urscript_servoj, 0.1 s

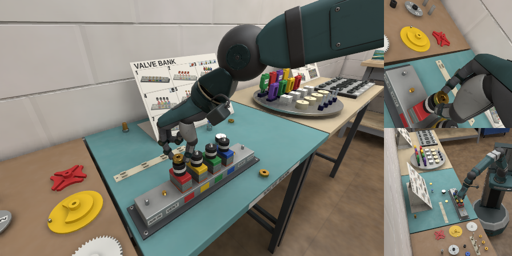R joints 38 23 85 35 -1, 567 -372 122, -1 -1 -100, 80 -60 0, 9, tips 13 30 124, 18 63 125, 7 45 70. Torso joints 472. Base. Camera 600 -55 360, -17 -86 -47, -98 21 -2
servoj([0.6564, 0.4013, 1.4811, 0.6144, -0.0136])
rq_move(231)
set_thumb([0.013, 0.030, 0.124])
set_index([0.018, 0.063, 0.125])
set_middle([0.007, 0.045, 0.070])
set_torso([0.472])
set_base([0.000, 0.000, 0.0000])

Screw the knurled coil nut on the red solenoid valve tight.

rq_move(239)
set_thumb([0.017, 0.029, 0.124])
set_index([0.015, 0.064, 0.125])
set_middle([0.007, 0.045, 0.069])
set_base([0.000, 0.000, -0.0004])
